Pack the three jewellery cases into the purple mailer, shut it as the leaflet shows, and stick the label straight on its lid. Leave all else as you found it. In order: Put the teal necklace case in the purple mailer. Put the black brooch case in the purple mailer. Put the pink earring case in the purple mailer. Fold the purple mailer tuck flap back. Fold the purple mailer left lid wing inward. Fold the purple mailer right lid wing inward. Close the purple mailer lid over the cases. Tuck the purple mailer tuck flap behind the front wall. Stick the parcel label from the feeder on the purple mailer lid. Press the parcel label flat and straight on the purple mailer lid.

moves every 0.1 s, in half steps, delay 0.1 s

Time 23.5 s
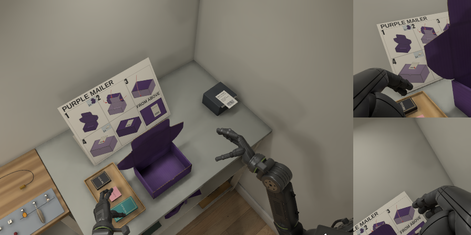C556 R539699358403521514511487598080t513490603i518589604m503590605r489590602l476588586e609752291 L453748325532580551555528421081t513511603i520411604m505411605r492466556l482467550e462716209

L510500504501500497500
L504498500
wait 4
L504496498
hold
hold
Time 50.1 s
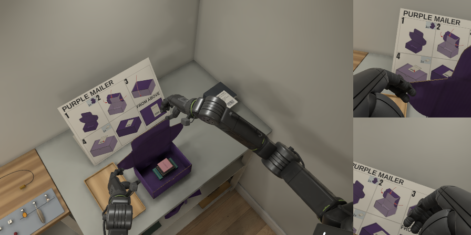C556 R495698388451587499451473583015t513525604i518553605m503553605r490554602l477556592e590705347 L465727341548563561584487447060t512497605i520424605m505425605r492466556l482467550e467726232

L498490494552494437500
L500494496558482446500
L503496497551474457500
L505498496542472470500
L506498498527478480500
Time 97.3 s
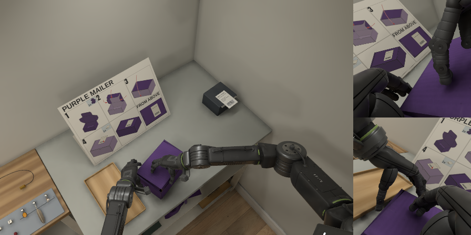C556 R492751351477593470417497555070t513499605i520580605m506583605r492534555l482533550e598706349 L470760356526594523520518404081t513510603i518417606m503411605r489410602l476412585e460711250

R519466494494500492500t500512500i500487500m500487500 L483476496
R540448524503502503500t500511500i500487500m500487500 L478458489504502500500e484476487
R566448559511504511500t500511500i500488500m500488500 L478444479511504500500i500499500
R592466596517506519500t500510500i500489500m500488500 L488444466528506499500
R611484623523508523500t500510500i500495500m500489500 L498448458541508500500
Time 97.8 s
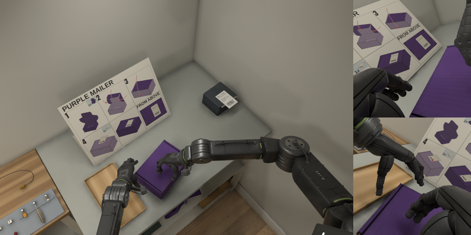C556 R498747353482593467417503555041t513512605i520564605m506567605r492534555l482533550e601701351 L467755355526593525519520404081t513510603i518411604m503411605r489410602l476412585e458708248

R623500635528510525500t500503500i500495500m500495500 L509444455549500503500
R627506640532512526500t500503500i500498500m500497500e621502493 L521432457542492507500
R629512639536516524500t500503499i500497500e612500488 L523422462514484507500
R631514638540518523500t501512497i499494499m499494499r500500499l500500498 L521422467483480507500
R634516635543522519500t500502500i500499500m500499500r500500501l500499500 L508436473463480505500
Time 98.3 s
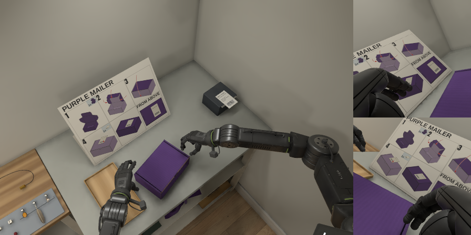C556 R519746379465593485422480559024t513520605i520557605m506557605r492534555l482533550e625701352 L468743348523585547519543412081t513511603i518412605m503411605r489410602l476412585e456710233

R638516634544524518500i500501500 L502454478460484502500
R638512629546526516500r500500501 L499472483470492500500
R641506626547528513500
R643498620544530512500t500499500 L501494493492500501500
R644490618541530511500t500499500 L500498496
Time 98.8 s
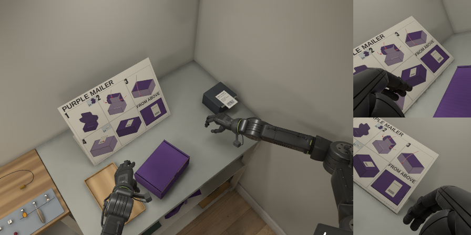C556 R544748407454587518436453561020t513523605i520556605m506556605r492533556l482532550e641704347 L468735344518594530527525407081t513511603i518412605m503411605r489410602l476412585e454706234

R643484614539530510500
R638480609536528509500
R618480592529524507500
R592482570522520506500
R557486544
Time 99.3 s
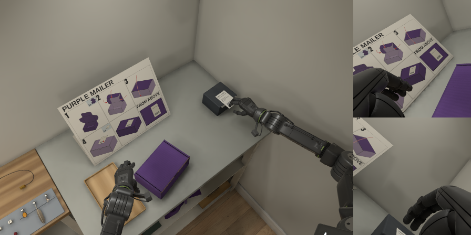C556 R571745430454575547450434557021t513522604i520556605m506556605r492533556l482532550e648709341 L468735343518594529527523406081t513511603i518412605m503411605r489410602l476412585e454706235

hold
hold
hold
hold
hold
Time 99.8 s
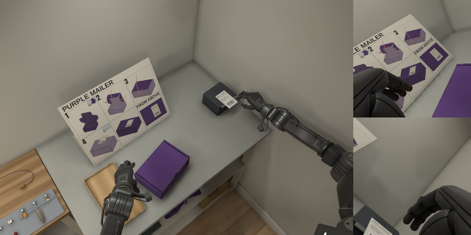C556 R578744437456572553455431556021t513522604i520556605m506556605r492533556l482532550e648710341 L468735343518594529527523406081t513511603i518412605m503411605r489410602l476412585e454706235

hold
hold
R498498494
hold
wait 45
R497518499509498505500
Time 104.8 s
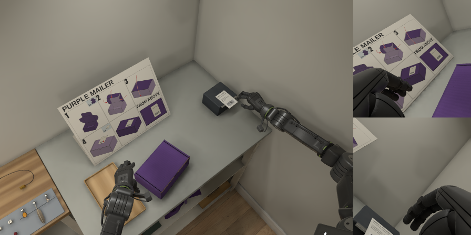C556 R578744436456572553455431556021t513522604i520556605m506556605r492533556l482532550e648710340 L468735343518594529527523406081t513511603i518412605m503411605r489410602l476412585e454706235

R494538502516498513500
R492560506522498517500
R490566508524498521500
R488560512520498518500
R483544516516498513500
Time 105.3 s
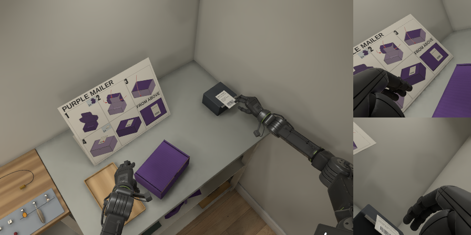C556 R576752438449562560460421547021t513522604i520556605m506556605r492533556l482532550e642717340 L468735343518594529527523406081t513511603i518412605m503411605r489410602l476412585e454706235

R476524521
R475512523
R482502518
hold
hold
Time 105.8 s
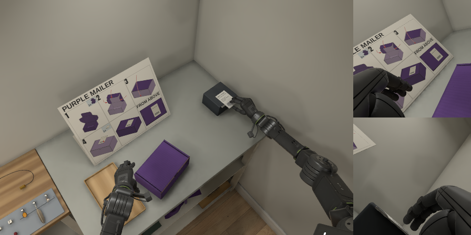C556 R572756442445556563464417542021t513522604i520556605m506556605r492533556l482532550e626719343 L468735343518594529527523406081t513511603i518412605m503411605r489410602l476412585e454706235

Rt500503500i500498500m500498500
Rt500505500i500496500m500496500
Rt500505500i500496500m500496500
Rt500505500i500495500m500496500
Rt500505500i500495500m500495500
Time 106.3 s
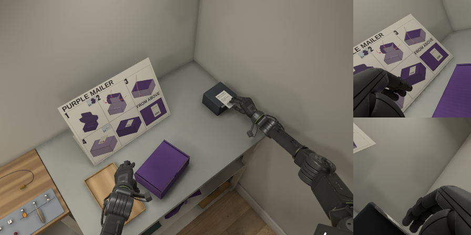C556 R572756443446556563464417543013t513526605i520553605m506553605r492533556l482532550e625719343 L468735343518594529527523406081t513511603i518412605m503411605r489410602l476412585e454706235

Ri500495500
Rt500505500i500495500m500495500
Rt500505500i500495500m500495500
Rt500505500m500495500
Rt500503499i499498499m499498499
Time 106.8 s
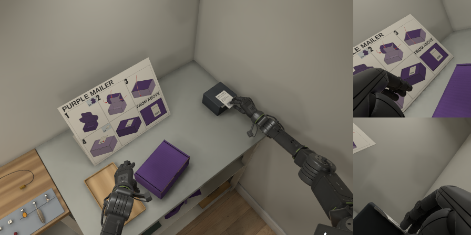C556 R572756443446556563464417542003t513531605i520547606m506547606r492533556l482532550e625719343 L468735343518594529527523406081t513511603i518412605m503411605r489410602l476412585e454706235

Rt501508496i499497498m499497497r500500498l501501498
Rt501509496i499496498m499496497
Rr500500497
Rt501505498i499495498m500494497l501500498
R501498497r500500498
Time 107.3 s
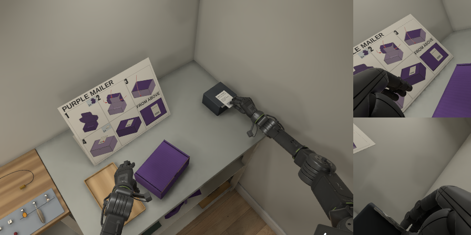C556 R572756443446556563464417542000t513535603i520547605m505548605r492533553l482533548e625719343 L468735343518594529527523406081t513511603i518412605m503411605r489410602l476412585e454706235

R499488498r500500498l500500498
R496476502m499495498r500500498l500500498
R494464502
R495456504t500505499r500500498l500500498
R496450502m500498499r500500498
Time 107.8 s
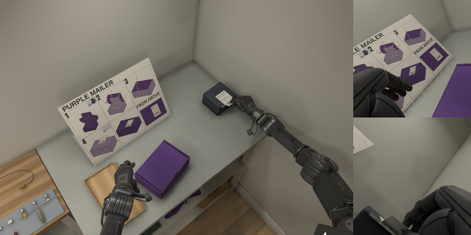C556 R571753443446556563464417543000t513535603i520545604m505545604r492533551l482533545e627718343 L468735343518594529527523406081t513511603i518412605m503411605r489410602l476412585e454706235

R498446501r500500498l500501498
R499436498r500501498
R501426497
R500422496l500501499
R502428495
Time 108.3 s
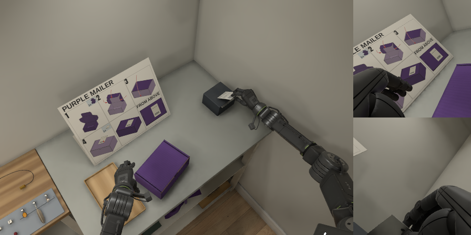C556 R571742444446556563463417543000t513535604i520545604m505545604r492534548l482534543e633715344 L468735343518594529527523406081t513511603i518412605m503411605r489410602l476412585e454706235

R500448496
R500470496r500501499
hold
hold
hold
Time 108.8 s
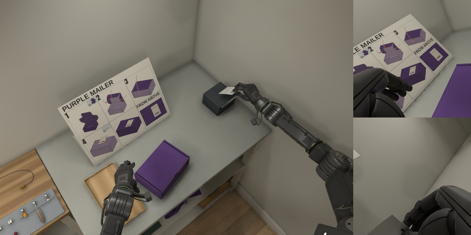C556 R571734444446556563463417543000t513535604i520545604m505545604r492535547l482535543e638713344 L468735343518594529527523406081t513511603i518412605m503411605r489410602l476412585e454706235

Rr499501500
hold
hold
R501498497
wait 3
R485498478
R463498459500496500500
R436498429500494500500
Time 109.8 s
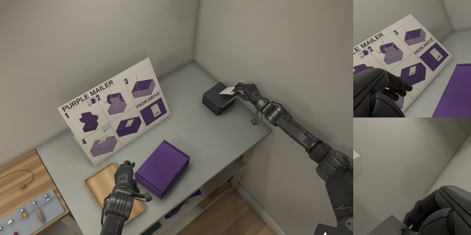C556 R570734443446556563464417543000t513535604i520545604m505545604r491536547l482535543e639713343 L468735343518594529527523406081t513511603i518412605m503411605r489410602l476412585e454706235

R416498407501492502500
R404498393501492502500
R397498387501490502500
R396498385500490500500
R395498383500490500500
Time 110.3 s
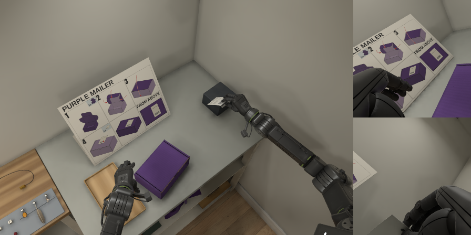C556 R555734427443556560462417541000t513535604i520545604m505545604r491536547l482535543e637725335 L468735343518594529527523406081t513511603i518412605m503411605r489410602l476412585e454706235

R395496383500490500500
R395496383503490501500
R395496383501490502500
R395498383501490502500t499504498
R396498385500490500500
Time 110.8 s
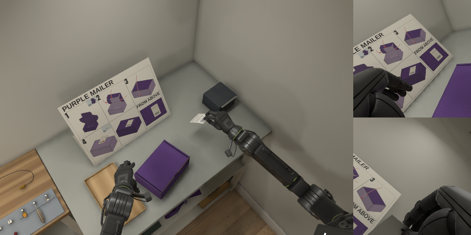C556 R534734404439556556459417538000t513535604i520545604m505545604r491536547l482535543e626739322 L468735343518594529527523406081t513511603i518412605m503411605r489410602l476412585e454706235

R394498386500490500500
R393498384500490500500 L502498499
R396496385501490502500
R403498391500490500500
R412500402500492500500 L505500502
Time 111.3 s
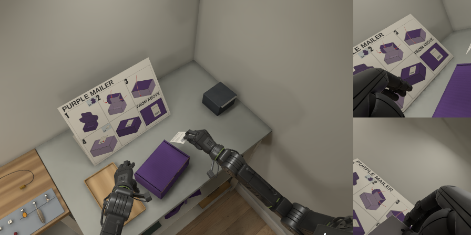C556 R514734381436556552457417536000t512535603i520544604m505545604r491536547l482535543e611747308 L468735343518594529527523406081t513511603i518412605m503411605r489410602l476412585e454706235

R433508428500494500500 L521508515493510503500
R454518452 L543518532484520504500
R477526475 L566528550475532508500
R489532489 L585538564468542511500
R497534497 L594542569464546513500
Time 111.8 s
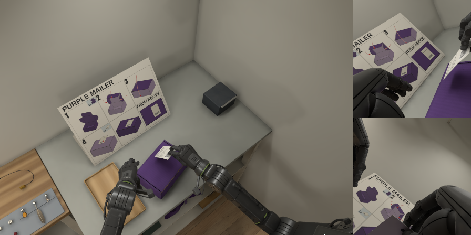C556 R501736367434556550456417534000t512535603i520544604m505545604r491536547l482535543e600749298 L472737347519596521519518403081t513511603i518412605m503411605r489410602l476412585e455706241

R500534500 L593544568464546513500
R504536498 L576546553472538510500
R508538494 L554548536481526506500
R513538490 L530548520491514504500
R516538487 L515546509
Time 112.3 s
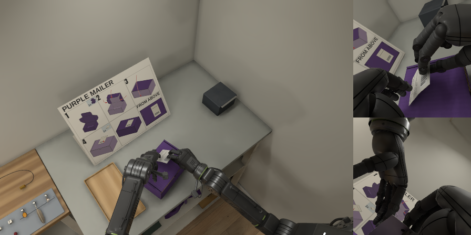C556 R500743367434556550456417534000t512535603i520544604m505545604r491536547l482535543e601750296 L488747358515599495491497400081t513511603i518412605m503411605r489410602l476412585e464706264

R516538487 L505540502
R515536489 L504534498
L501522497
Rt500503499
Rt500501500i500499500m500499500
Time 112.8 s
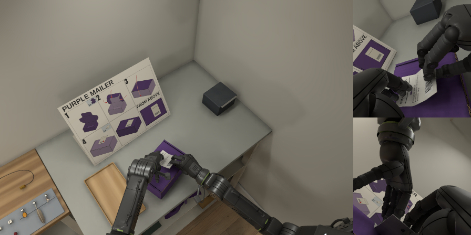C556 R503750365434556550456417534000t512535603i520544604m505545604r491536547l482535543e603751293 L489753360513599495488496401081t513511603i518412605m504410605r489410602l476412585e467709266

Rt500499500i500501500m500501500 L502514499496500500500
Rt500499500i500502500m500502500
Rt500498500i500502500m500503500
Rt500497500i500503500m500503500
Rt500496500i500503500m500503500 Lm499500502
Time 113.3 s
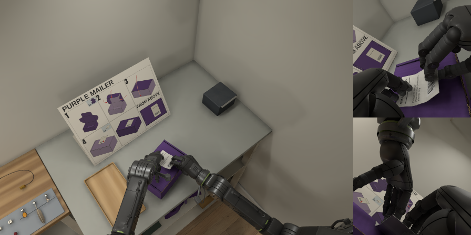C556 R503751365434556550456417534000t512534603i520546604m505547604r491536547l482535543e604751294 L489753360513599496488498401081t513511603i518412605m504411604r489410602l476412585e467709265

Rt500496500i500503500
hold
Rt501498500m500501500
hold
Lm499499502
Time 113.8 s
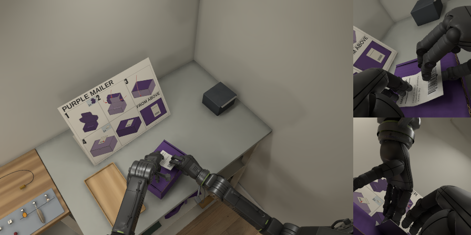C556 R503751365434556550456417534008t512529603i520550604m505550604r491536547l482535543e604751294 L489753360513599496488498401081t513511603i518412605m504411605r489410602l476412585e467709265

hold
hold
Rt500501500 L501514497
hold
R503500503
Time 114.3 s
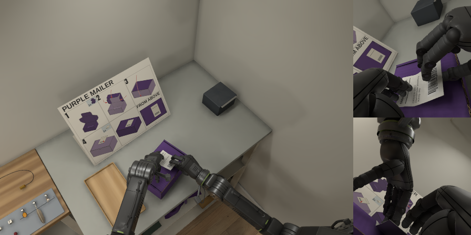C556 R503751365434556550456417534009t512528603i520550604m505550604r491536547l482535543e604751294 L489753360513599497488498401081t513511603i518412605m504411606r489410602l476412585e467709265

hold
Rt500501500 Lm498498501
hold
hold
hold
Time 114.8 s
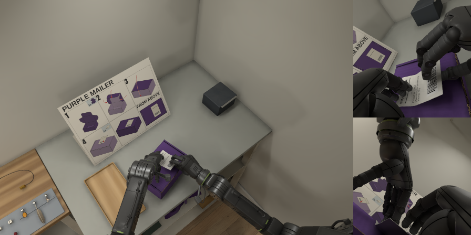C556 R503751365434556550456417534007t513530603i520550604m505550604r491536547l482535543e604751294 L489753360513599497488498401081t513511603i518412605m504411606r489410602l476412585e467709265

R507500497
R516500491t499500500
R522500486 Lm498498500
R528498484 Lm498498500
R541492483
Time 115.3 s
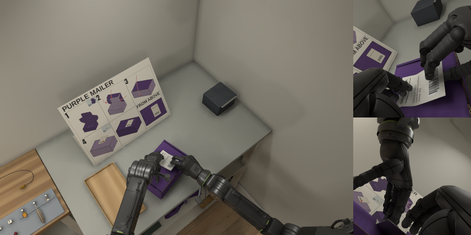C556 R504751364434556550455417534008t513529604i520550604m505550604r491536547l482535543e605751293 L489753360513599497488498401081t513511603i518412605m504411606r489410602l476412585e467709265

R555486486t499499499i500502500m500502500r500499501l500500501 L503510497
R567476500499498498500t500491501i500509501m500509501r500498503 L505496496m497500501
R580462515497498497500t500484501i500515501m500515501r500499505l500499503 L510484494
R587448533495500493500t501481501i500518501m500518501l501498505 L526484485m498501501
R591436547492500490500i500513500r500500502 L542488476m499502501
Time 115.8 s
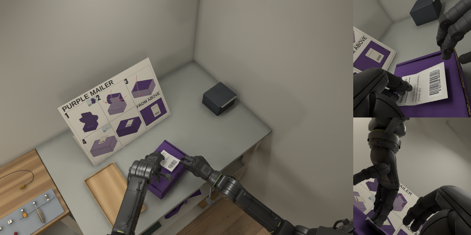C556 R515748363434557549455418534022t512523604i520557605m505558605r491534550l481535544e615752293 L490753359513599495488497401081t513511603i518412605m502408605r489410602l476412585e467709265

R591428553491500489500t500492500r500500502l500500503 L541504474m501502500e496502491
R591426558491500489500t500496500l500500501 L530516479m502501500
R591426562491500489500r500500502l500500501 L518506486
R586428562491500489500l500500501 L516490487
R577436555493500488500r500500502 L527486480m501501500
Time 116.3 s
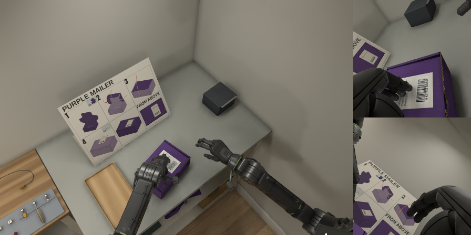C556 R532735374438564546449423539049t513508604i520570605m505570605r491534553l482533548e632746307 L496753356513599494488495401081t513511603i518412605m502410605r489410602l476412585e466709264

R563448543494500490500l501500501 L536492472
R541464526 L532508474
R522480512 L522518480
L509506485
R503498501 L496480486504496498500
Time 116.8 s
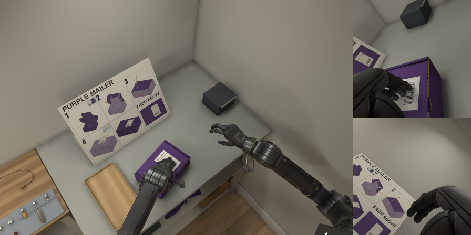C556 R544726382442569543445428542050t513508604i520570605m505570605r491534555l482533550e643737318 L501753352513599493488495401081t513511603i518412605m503411605r489410602l476412585e465710262

L474458469509486496500
L450440452517476495500
L429432434525468492500
L418426423528462490500
L412424419530460490500
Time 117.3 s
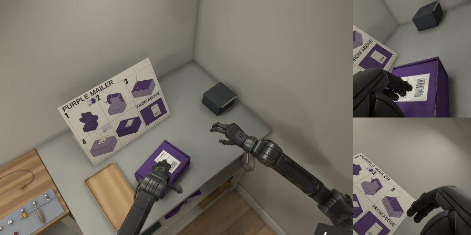C556 R544726383442569543445428542050t513508604i520570605m505570605r491534555l482533550e643736318 L496746347516599502498503400081t513511603i518412605m503410605r489410602l476412585e460709252

L413426421528460490500
L423434428525464492500
L437446442521470493500
L460464460
L480480478507490497500
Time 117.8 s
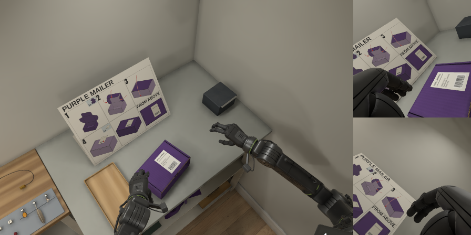C556 R544726382442569543445428542050t513508604i520570605m505570605r491534555l482533550e643736318 L480732333518595525524521405081t513511603i518412605m503411605r489410602l476412585e453704229

hold
hold
hold
hold
R501498497
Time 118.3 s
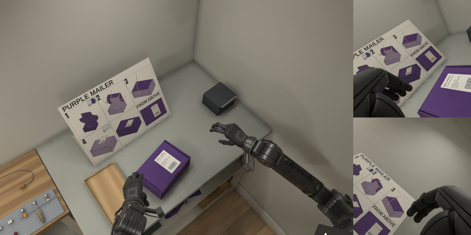C556 R544726382442569543445428542050t513508604i520570605m505570605r491534555l482533550e643736318 L477730331518594529528523407081t513511603i518412605m503411605r489410602l476412585e453703225

hold
R501498497
hold
hold
hold
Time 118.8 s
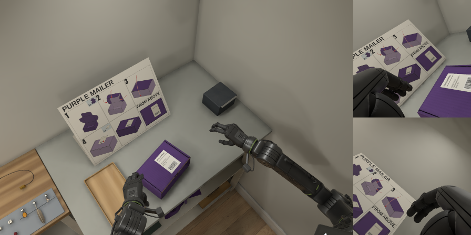C556 R544726382442569543445428542050t513508604i520570605m505570605r491534555l482533550e643736318 L477730331518594529528523407081t513511603i518412605m503411605r489410602l476412585e453703225

hold
R501498497
hold
hold
hold
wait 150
done
